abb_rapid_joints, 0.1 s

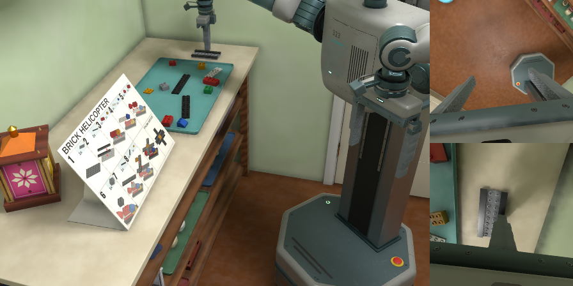R joints 121 59 107 75 58 55 -72, 126 -881 833, 0 0 -100, -74 -67 0, 0. L joints -7 127 20 132 125 -74 46, 381 356 1106, 0 0 -100, 0 -100 0, 128. Torso joints 663. Base. Camera 1078 884 1757, -38 -71 -60, -86 51 -5
T_ROB_R: MoveAbsJ [121.5,58.5,106.9,74.9,57.5,54.7,-72.2], vmax, fine, tool0;
T_ROB_R: g_MoveTo 0.0;
T_ROB_L: MoveAbsJ [-6.5,126.8,20.3,132.2,125.3,-74.1,46.1], vmax, fine, tool0;
T_ROB_L: g_MoveTo 128.0;
Set_torso [663.5];
Set_base [0.0,0.0,0.0];

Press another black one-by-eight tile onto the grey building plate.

T_ROB_R: MoveAbsJ [120.7,59.2,108.3,74.6,57.4,53.9,-72.1], vmax, fine, tool0;
Set_base [0.1,0.0,0.0];
